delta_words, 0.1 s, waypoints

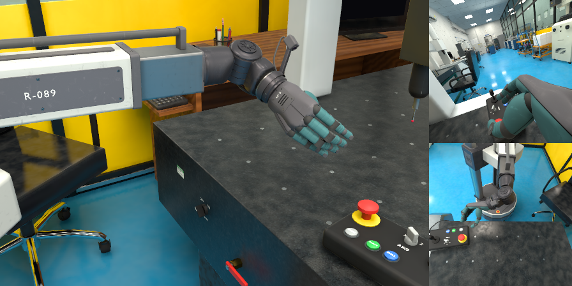R 225 334 702, 82 57 -3, 0 -5 -100, 44, tips 15 16 122, 21 73 123, 4 75 123, -12 74 120, -28 82 106. Camera 1250, -1 45 89, 100 1 0

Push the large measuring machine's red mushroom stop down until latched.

R right 32 down 28 near 24 tipnear 8 ccw 3 tipleft 10 close 10t500507499i500496499m500496500r500497500l500493501
